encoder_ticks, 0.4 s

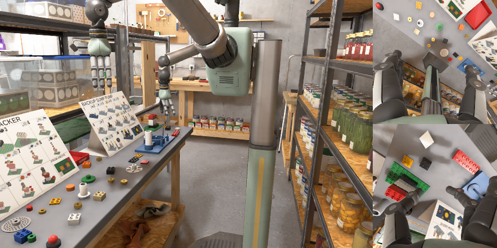R joints 103 57 -120 105 -70 1 4, 493 -350 130, 1 -1 -100, -67 74 -2, 49, tips 0 -35 145, 23 102 129, 0 31 146, -23 101 130. L joints 155 52 -143 107 -84 34 -108, 464 387 398, 0 -1 -100, 54 -84 0, 126, tips 0 76 145, 23 -74 147, 0 -74 147, -23 -74 147. Torso joints 812. Base. Camera -94 1280 502, 25 -93 -25, -96 -26 1
3217,2699,685,3245,1253,2056,2095,49,0,-35,145,23,102,129,0,31,146,-23,101,130,3810,2640,417,3269,1094,2436,821,126,0,76,145,23,-74,147,0,-74,147,-23,-74,147,812,0,0,2048

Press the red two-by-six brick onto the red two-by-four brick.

3225,2717,651,3399,1270,2001,1875,46,0,-33,145,23,103,129,0,31,146,-23,103,129,3810,2639,417,3267,1093,2437,820,126,0,76,145,23,-74,147,0,-74,147,-23,-74,147,811,0,0,2048
